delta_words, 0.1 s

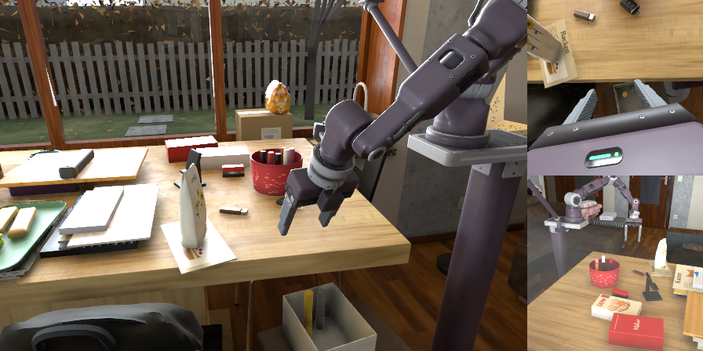R 77 345 611, -17 88 44, 93 0 36, 78. Camera 1211, 0 37 93, 100 1 0

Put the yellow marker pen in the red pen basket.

R right 22 down 56 near 13 tipnear 1 ccw 3 tipright 1 close 4
